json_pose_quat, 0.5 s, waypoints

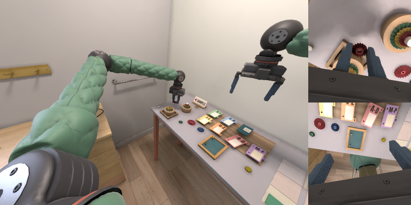R 696 -57 313, 0 0 -100, 0 -100 0, 110. L 825 316 74, 0 0 -100, 1 -100 0, 28. Camera 138 52 523, 69 48 -54, 57 -82 -1
{"right": {"position": [0.696, -0.057, 0.313], "rotation": [0.001, 1.000, 0.000, -0.001], "gripper": 0.110}, "left": {"position": [0.825, 0.316, 0.074], "rotation": [0.000, 1.000, 0.006, 0.000], "gripper": 0.028}}

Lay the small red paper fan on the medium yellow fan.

{"right": {"position": [0.695, -0.057, 0.313]}, "left": {"position": [0.749, 0.326, 0.094], "rotation": [0.001, 1.000, 0.031, 0.002], "gripper": 0.026}}
